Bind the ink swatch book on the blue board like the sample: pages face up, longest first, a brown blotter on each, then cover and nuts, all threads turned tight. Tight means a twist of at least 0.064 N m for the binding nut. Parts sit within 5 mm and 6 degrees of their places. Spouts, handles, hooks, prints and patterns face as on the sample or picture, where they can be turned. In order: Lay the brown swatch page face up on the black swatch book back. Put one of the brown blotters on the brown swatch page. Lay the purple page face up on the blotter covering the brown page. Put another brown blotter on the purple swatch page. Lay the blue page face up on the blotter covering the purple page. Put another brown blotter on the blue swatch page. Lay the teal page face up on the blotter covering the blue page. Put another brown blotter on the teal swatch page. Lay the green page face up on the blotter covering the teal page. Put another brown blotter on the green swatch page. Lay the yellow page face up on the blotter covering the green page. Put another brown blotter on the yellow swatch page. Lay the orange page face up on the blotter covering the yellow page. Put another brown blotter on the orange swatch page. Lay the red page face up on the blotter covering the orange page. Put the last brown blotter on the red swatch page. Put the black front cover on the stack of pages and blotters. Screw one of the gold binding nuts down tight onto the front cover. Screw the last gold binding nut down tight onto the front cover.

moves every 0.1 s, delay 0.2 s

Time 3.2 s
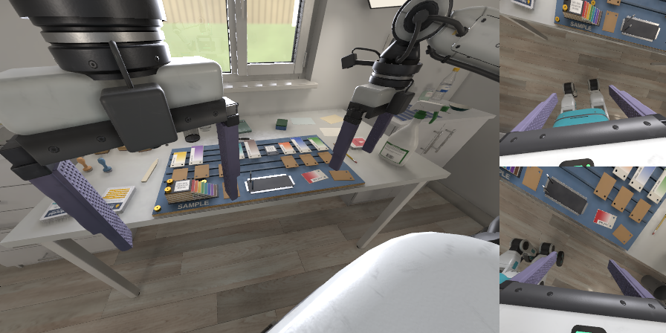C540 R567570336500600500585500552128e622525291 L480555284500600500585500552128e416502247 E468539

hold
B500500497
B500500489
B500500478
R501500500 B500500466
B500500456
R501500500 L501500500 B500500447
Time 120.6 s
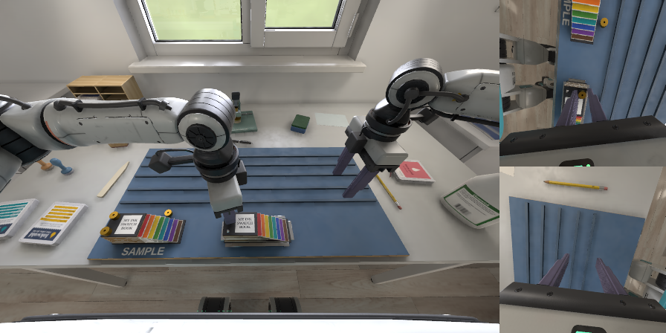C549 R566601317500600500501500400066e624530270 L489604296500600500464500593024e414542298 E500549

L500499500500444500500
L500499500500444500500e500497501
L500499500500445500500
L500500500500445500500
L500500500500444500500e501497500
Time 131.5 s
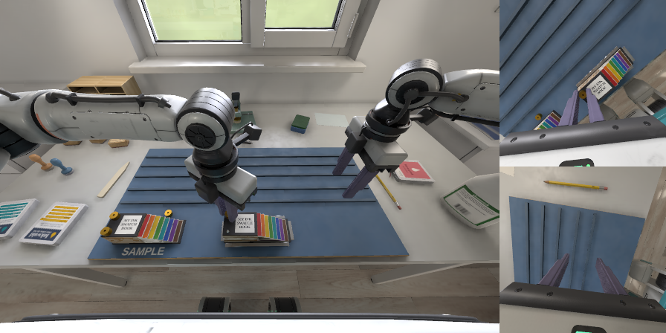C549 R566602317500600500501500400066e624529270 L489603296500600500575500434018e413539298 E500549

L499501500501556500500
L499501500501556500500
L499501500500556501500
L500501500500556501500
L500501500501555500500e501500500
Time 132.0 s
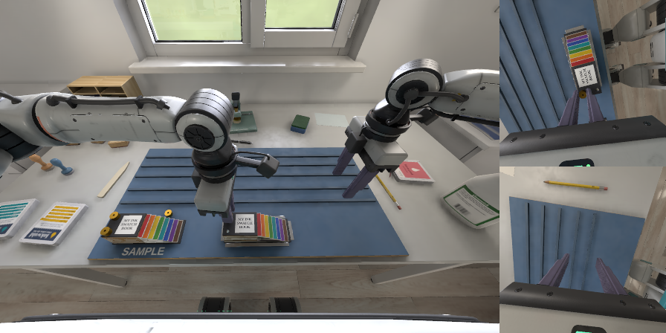C549 R566602317500600500501500400066e624529270 L489604296501600500480500402018e413540298 E500549

L500501500501555500500
L500501501500556500500
L500501501500556500500
L500501500500556500500
L500501500500556500500e499501501
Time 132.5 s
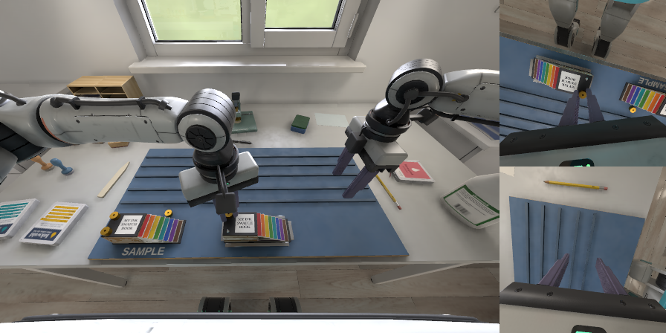C549 R566602317500600500501500400066e624529270 L489604296500600500405500470018e414541298 E500549

L500501501500556500500
L500501501500555500500
L500501501500555500500
L500501500500554500510e498500500
L500501500500544500506
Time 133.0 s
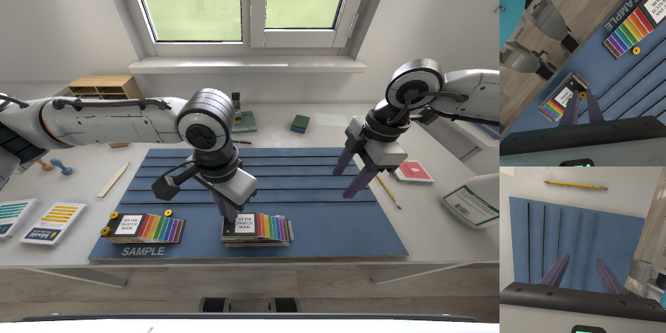C549 R566601317500600500501500400066e624529270 L488604296500600500427500568018e414542298 E500549

L500501500500532500500
L500501500500517500500
hold
hold
hold
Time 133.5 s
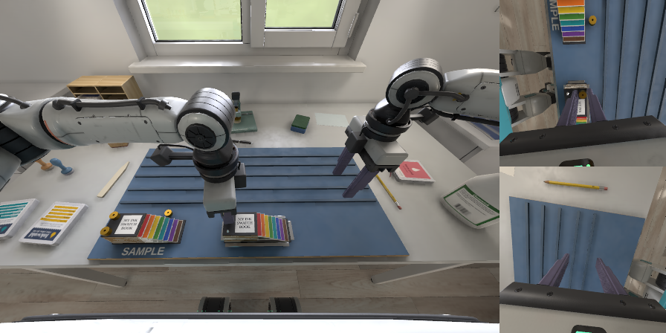C549 R566601317500600500501500400066e624529270 L488604295500600500489500599024e414542298 E500549

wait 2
L500500500500489500500
L500500500500475500500
L500499500500461500500
L500499500500450500500e498497500
L500500500500445500500
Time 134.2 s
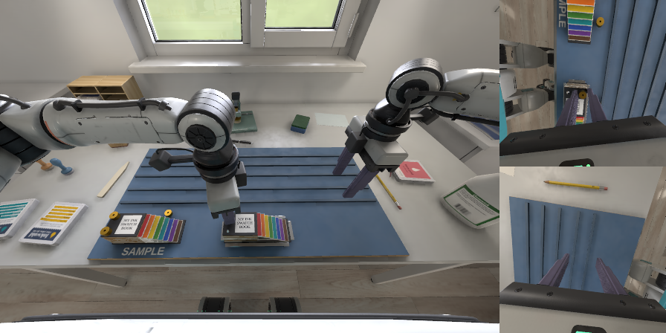C549 R566601317500600500501500400066e624529270 L488604295500600500471500596024e414542298 E500549

L500500500500444500500
L501500500500444500500
L500499500500444500500e501496500
L500499500500445500500
L500500500500445500500
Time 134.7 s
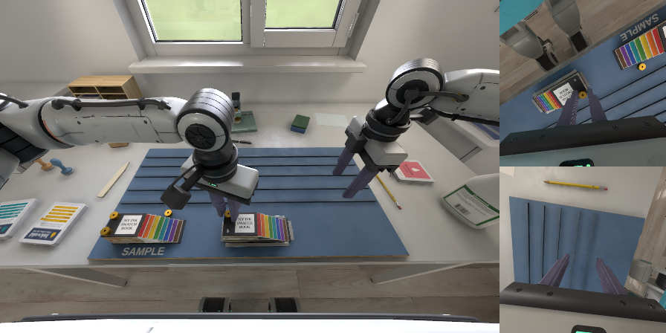C549 R566601317500600500501500400066e624529270 L489604295500600500404500526024e414542298 E500549

Re499500500 L500501500500444500500e500497500
L500500501500444500500
L500499500500444500500
L500500500500444500500
L500500500500445500500
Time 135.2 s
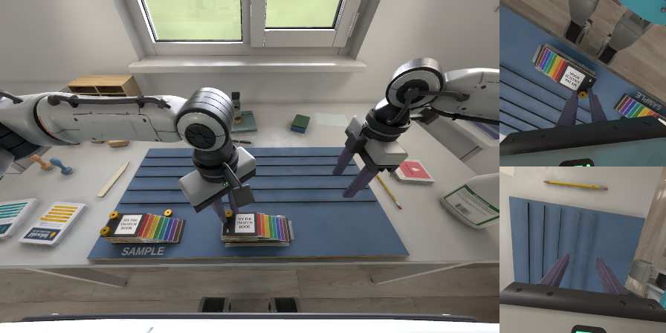C549 R566601317500600500501500400066e624528270 L489603295500600500430500429024e414540298 E500549

L500500500500445500500e500496500
L500500500500444500500
L500500500499444500500
L500500500499444500500
L500500500500444500500e500496500
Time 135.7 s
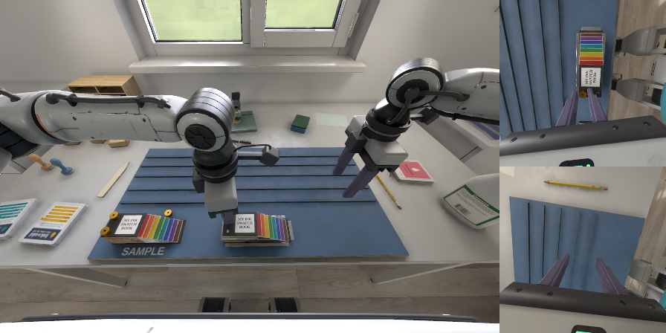C549 R566601317500600500501500400066e624528270 L488603296500600500527500404024e414539298 E500549

Re500504501 L500500500500445500500
L500500500500445499500
R500500500 L500501500500444500500
L500500500500444500500e501496500
L500500500500444500500
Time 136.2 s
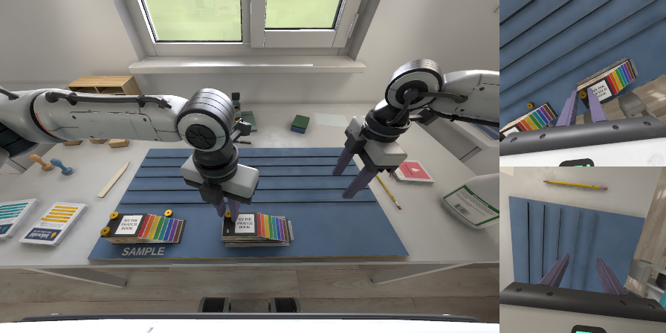C549 R566602317500600500501500400066e624530270 L488604296500600500597500476024e413538298 E500549

L500500500500446500489
L500500500500456499500e498496499
L500500500500469499500
L500500500499483500500
L500500500
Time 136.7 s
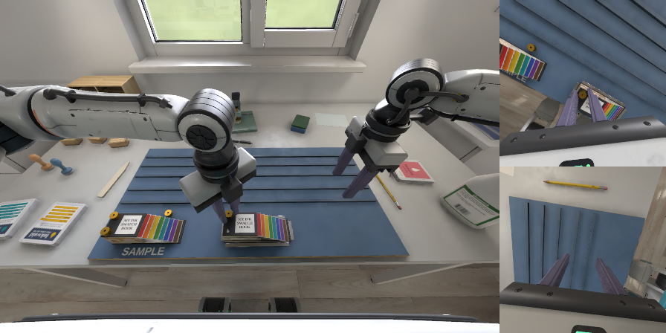C549 R566601317500600500501500400066e624529270 L488603296500600500573500568024e414536297 E500549

hold
hold
L500500500500500500494
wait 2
L500500500500512500500
L500500500500526500500
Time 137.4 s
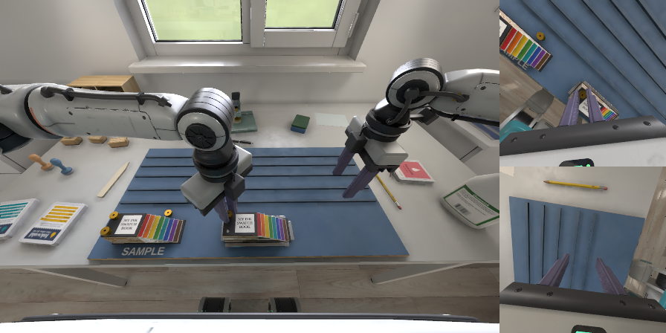C549 R566601317500600500501500400066e624529270 L489603296500600500562500578018e414536297 E500549

L500501500500539500500
L500501500500550500500
L500501500500555500500e500501500
L500501500500555500500
L500501500500555500500
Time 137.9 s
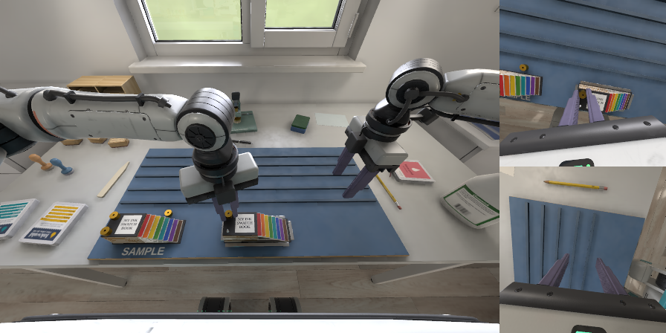C549 R566601317500600500501500400066e624529270 L489603296500600500597500523018e413537298 E500549

L500501500500556500500
L500501500501556500500
L500501500501556500500e500502500
L500501500500556500500
L500501500500556500500
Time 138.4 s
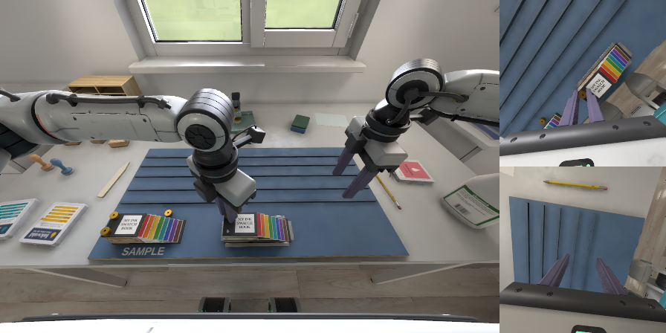C549 R566601317500600500501500400066e624529270 L489604296500600500568500427018e413539298 E500549

L500501500500556500500
L500501500501555500500e501500500
L500501500501555500500
L500501500500556500500
L500501500500556500500
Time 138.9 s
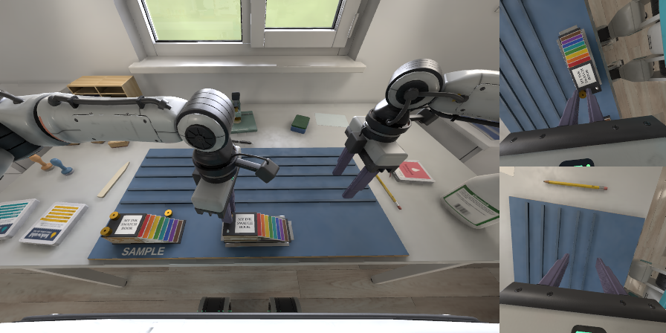C549 R566602317500600500501500400066e624529270 L489604296500600500470500405018e414540298 E500549

L500501500501556500500e501501500
L500501500501556500500
L500501500500556500500
L500501500500556500500
L500501500500555500500e500501500
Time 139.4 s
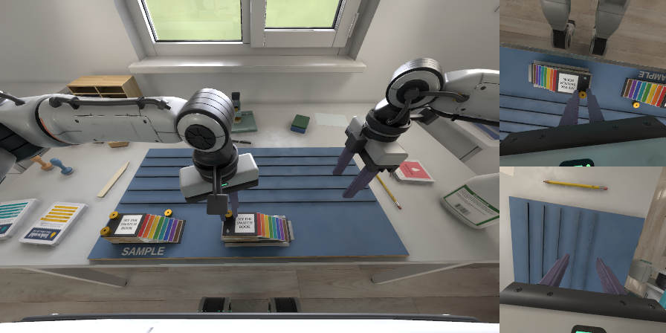C549 R566601317500600500501500400066e624529270 L489604295500600500402500480018e414541298 E500549

L500501500500555500500
L500501500500556500500
L500501500500556500500
L500501500500554500510e500499501
L500501500500544500506
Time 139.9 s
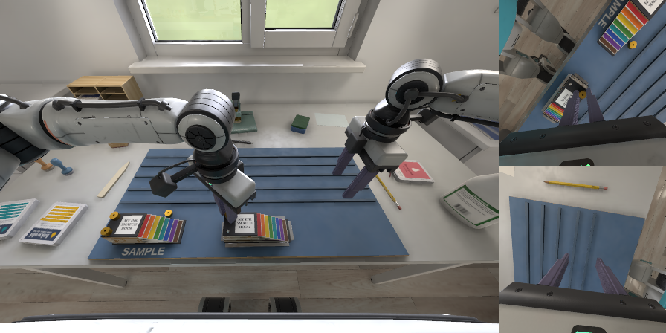C549 R566602317500600500501500400066e624530270 L488604295500600500434500575018e414542298 E500549

L500501500500532500500
L500501500500517500500
hold
hold
hold
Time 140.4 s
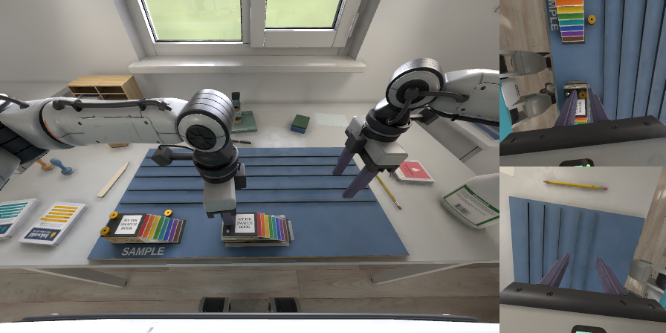C549 R566601317500600500501500400066e624529270 L488604295500600500489500599026e414542298 E500549

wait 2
L500500500500488500500
L500500500500475500500
L500500500500461500500
L500499500500450500500
L500499500500445500500e499497501
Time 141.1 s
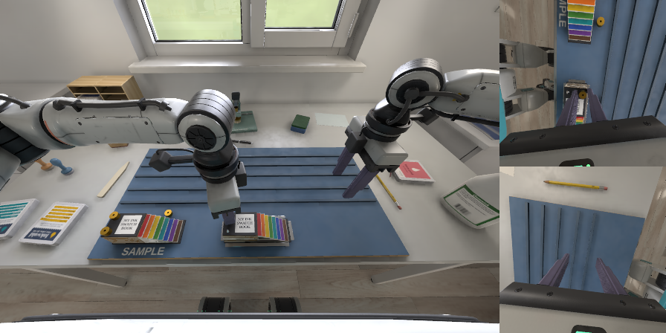C549 R566601317500600500501500400066e624529270 L488604295500600500471500596024e414542298 E500549

L500500500500445500500
L500500500500445500500
L500500500500444500500e500497500
L500499500500444500500
L500500500500444500500
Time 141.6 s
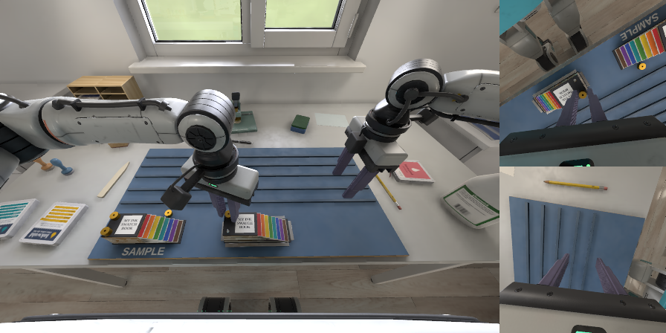C549 R566602317500600500501500400066e624530270 L489604295500600500404500527024e414542298 E500549

Re499500500 L500500500500444500500e499497500
L500500500500444500500
L500500500500445500500
L500500501500445500500
L500500500500444500500e500496500
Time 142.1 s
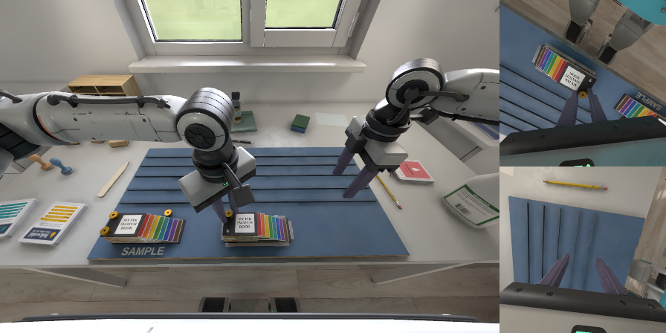C549 R566601317500600500501500400066e624529270 L489603295500600500430500429024e414540298 E500549

L500500500500444500500
L500500500500445500500
L500500500499444499500
L500500500499444499500e498496499
L500500500500444500500
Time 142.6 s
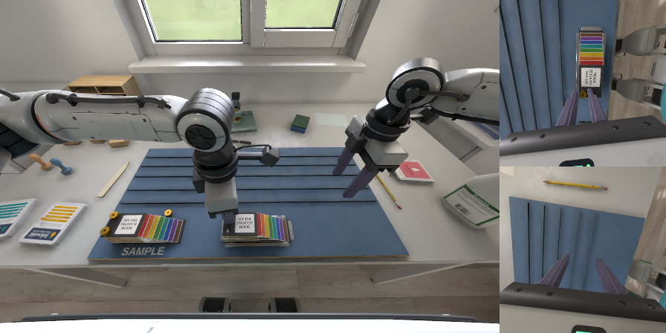C549 R566601317500600500501500400066e624529270 L488603296500600500527501404024e414539298 E500549

L500500500500444500500
L500500500499445500500
L500500500499445500500
L500500500500444500500e501496500
L500500500500444500500
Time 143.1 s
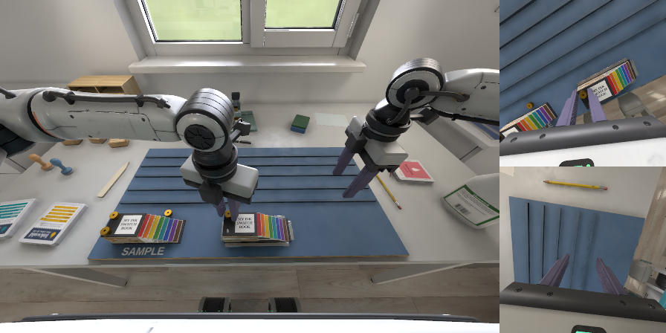C549 R566601317500600500501500400066e624529270 L488603296500600500597500476024e413538298 E500549

L500500500500446500490
L500500500500456500500
L500500500500469500500e500496500
L500500500500483499500
hold
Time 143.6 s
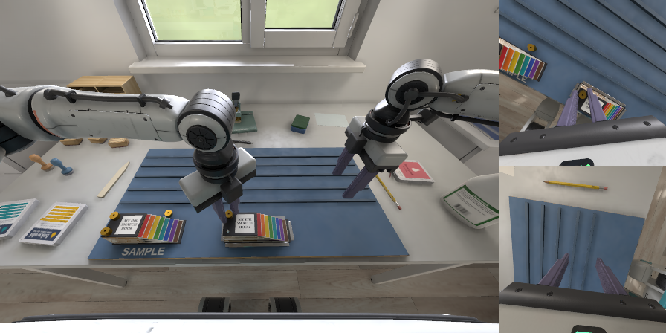C549 R566602317500600500501500400066e624529270 L488604296499600500573500568017e414537298 E500549

L500500500500500500495
hold
hold
hold
L500500500500512500500
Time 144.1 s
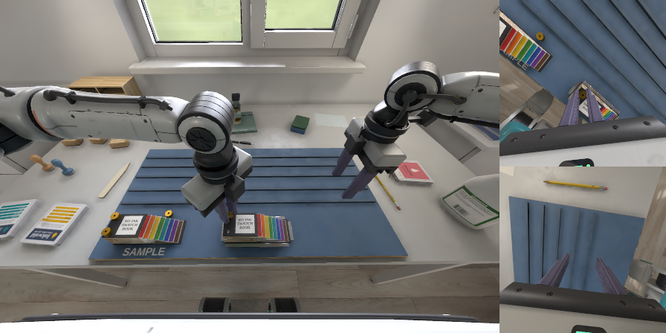C549 R566602317500600500501500400066e624529270 L488604296500600500563500578017e413536297 E500549

L500500500500525500500
L500501500500539500500
L500501500500550500500
L500501500500554500500
L500501500500555500500
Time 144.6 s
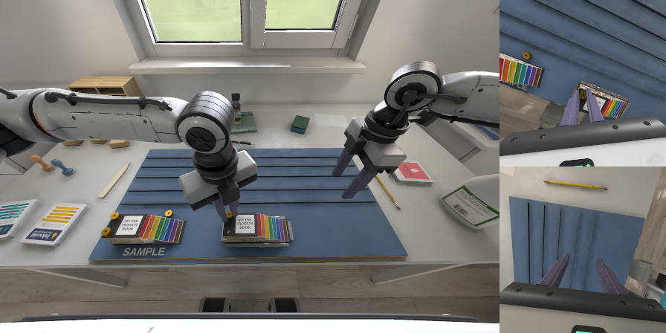C549 R566602317500600500501500400066e624529270 L489605296500600500590500543017e413537298 E500549

L500501499500555500500e501500500
L500501499501555500500
L499501500501556500500
L499501500500556500500
L499501500500555501500
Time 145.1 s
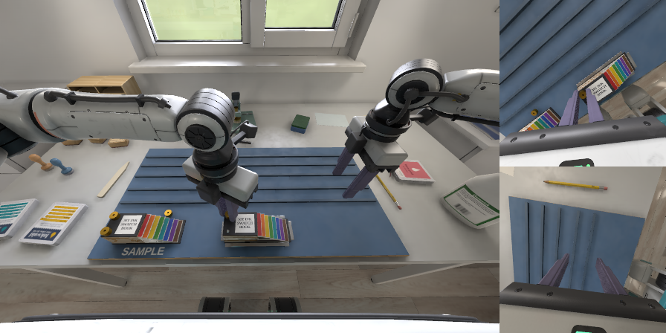C549 R566601317500600500501500400066e624529270 L489604296500600500582500443017e413538298 E500549

L499501500501555501500e500499500
L499501500501556500500
L499501500500556500500
L500501500500555501500
L500501500501555501500e500500501
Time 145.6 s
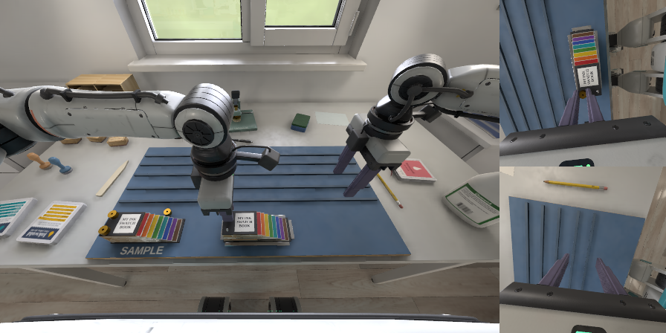C549 R566600317500600500501500400066e624528270 L488602295500600500491500400017e413537297 E500549

L500501501501556500500
L500501501500556500500
L500501501500555500500
L500501501501555500500
L500501501501556500500e500501500
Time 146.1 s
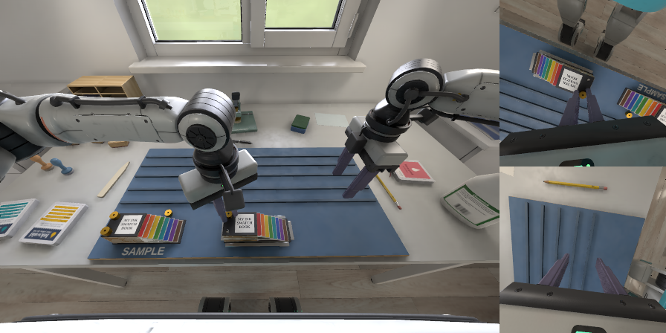C549 R566601317500600500501500400066e624529270 L488604295500600500409499458017e414540298 E500549

L500501500500555500500
L500501500500545500500
L500500500500532500500
L500500500500517500500
hold
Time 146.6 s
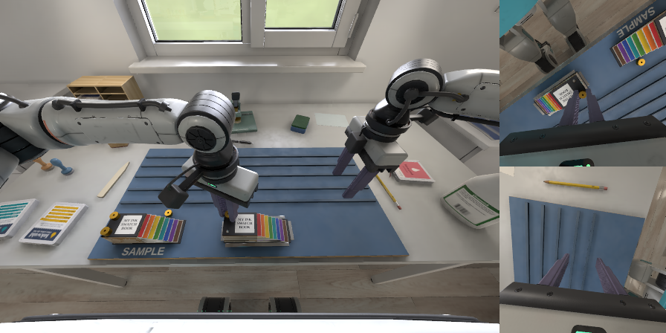C549 R566601317500600500501500400066e624529270 L488604296500600500412500548018e414542298 E500549

hold
L500500500500500500510
L500500500500500500506
hold
hold
hold
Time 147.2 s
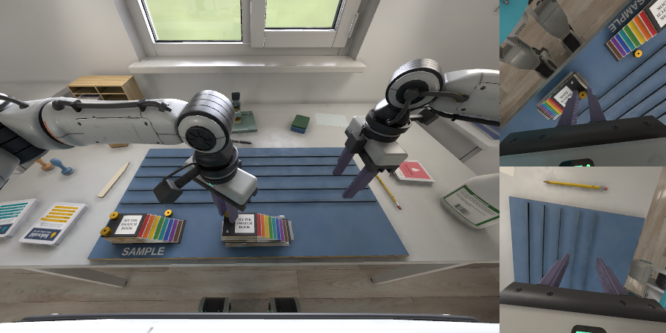C549 R566601317500600500501500400066e624529270 L488604296500600500417500556028e414542298 E500549

L500496500
L500493500
L499493500500497500500
L497495501500492500508
L491498502500480500500e490494496
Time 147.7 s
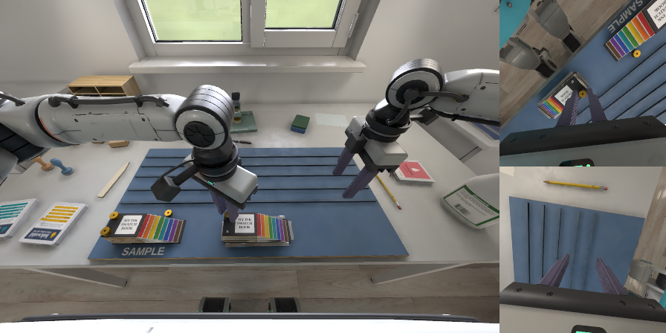C549 R566601317500600500501500400066e624529270 L488602296500600500417500555024e414541298 E500549

L486500502500468500500
L483500502500458500500
L482500503499452500500
L480500504499450500500
L480500504500450500500
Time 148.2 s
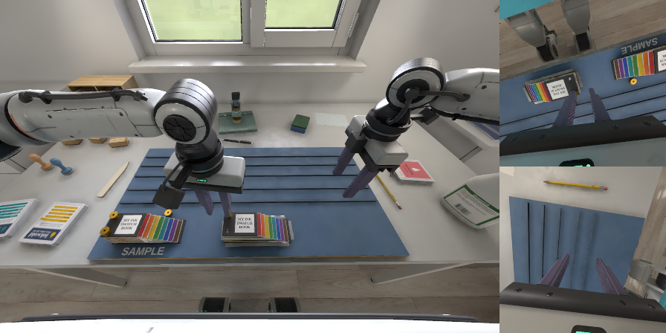C549 R566601317500600500501500400066e624529270 L482601297500600500400500503032e408539295 E500549

L480500503500450500500e480496488
L480500503500450500500e482496488
L480500504500450500500e484497488
L480500504500450501500
L480500504499450500500
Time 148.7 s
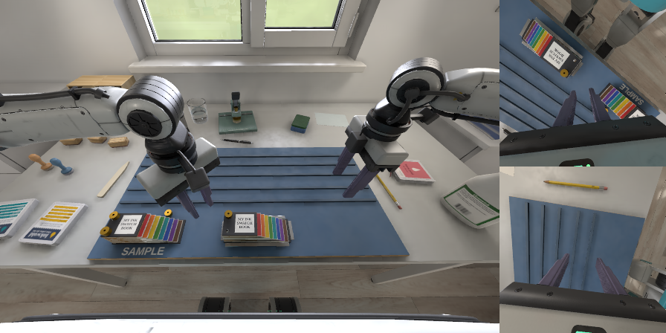C549 R566601317500600500501500400066e624529270 L471601298501600500440501420032e397538289 E500549

L480500503499450500500
L480500503500450500500
L480500503500450501500e485496486
L480500504500449500500
L480500504500449500500
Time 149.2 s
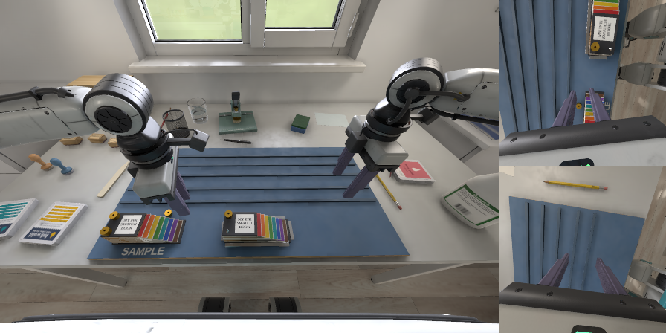C549 R566601317500600500501500400066e624529270 L460601300500600500531500405032e388538282 E500549

L480500503499450500500
L480500503499451500500
L482500503500456500500e489498486
L485500503500463500500e492498489
L490500502500475500500e496498493
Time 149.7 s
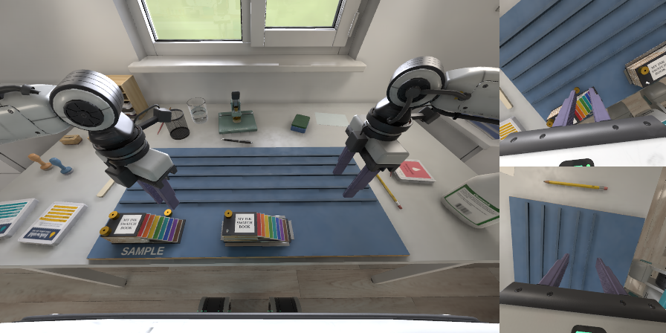C549 R566601317500600500501500400066e624529270 L449601302500600500595500469032e381538273 E500549

L495500501500487501500
L499499500500495500500
L500500500500499500500
hold
hold
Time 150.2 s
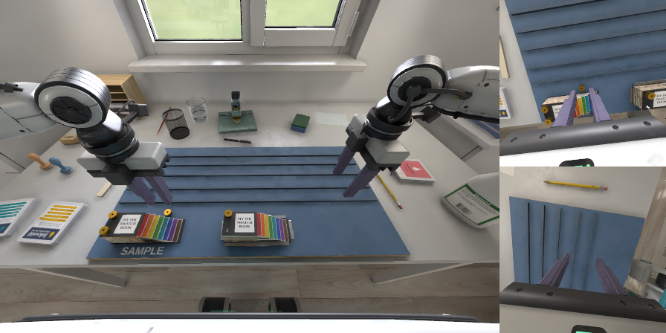C549 R566600317500600500501500400066e624528270 L445600303500600500600500502032e378536270 E500549

hold
L499502499
L498505499
L498512498
L499519498
L499524499
